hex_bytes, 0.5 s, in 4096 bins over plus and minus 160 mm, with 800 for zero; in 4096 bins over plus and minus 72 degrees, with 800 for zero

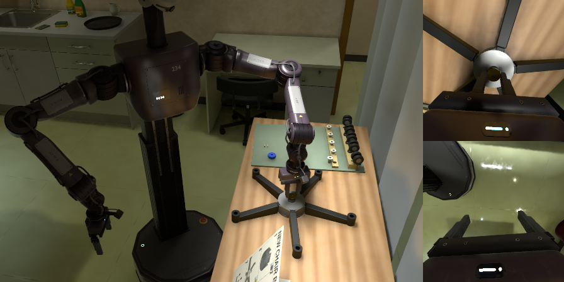R -455 1126 973, 0 100 0, -5 0 -100, 110. L 278 1046 1108, 0 100 0, -99 0 -11, 31. Base. Camera 1127, -2 58 82, 100 4 0

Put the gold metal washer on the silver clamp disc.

8008008008008008000007FC801873800800800FFF800800800
